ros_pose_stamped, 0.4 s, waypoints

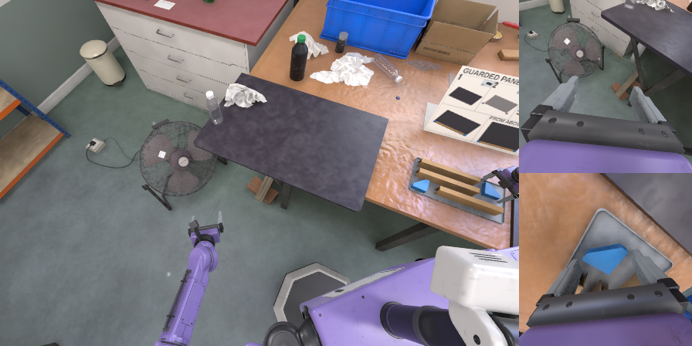R 237 -777 856, 0 1 -100, -100 0 0, 92. L 518 377 905, 82 -14 -56, -16 -99 0, 94. Base. Camera 192 238 1823, 43 -12 -90, -33 -94 -4
right_pose: {position: {x: 0.2371, y: -0.7771, z: 0.8557}, orientation: {x: -0.706, y: 0.709, z: 0.003, w: 0.002}}
right_gripper: {position: 0.0921}
left_pose: {position: {x: 0.5182, y: 0.3771, z: 0.9052}, orientation: {x: 0.879, y: -0.073, z: 0.469, w: 0.038}}
left_gripper: {position: 0.0940}
base: {forward: 0.0000, left: 0.0000, turn_left: 0.000}

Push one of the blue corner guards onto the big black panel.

right_pose: {position: {x: 0.2372, y: -0.7767, z: 0.8472}, orientation: {x: -0.706, y: 0.708, z: 0.003, w: 0.003}}
right_gripper: {position: 0.0521}
left_pose: {position: {x: 0.5182, y: 0.3772, z: 0.9051}, orientation: {x: 0.879, y: -0.073, z: 0.469, w: 0.037}}
